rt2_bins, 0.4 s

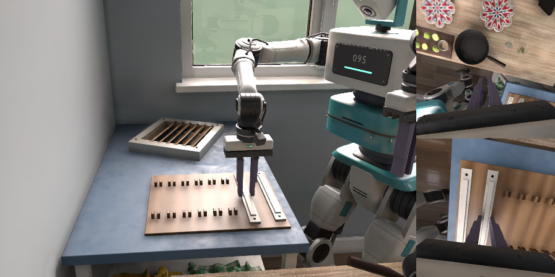R 507 -22 28, 0 0 -100, 92 -38 0, 23. L 360 329 222, 0 0 -100, 100 -1 0, 13. Base. Camera 1040 758 572, -43 -82 -38, -89 46 0

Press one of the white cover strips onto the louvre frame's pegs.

0 128 128 135 128 128 128 255 128 128 128 128 128 128 229 128 128 128
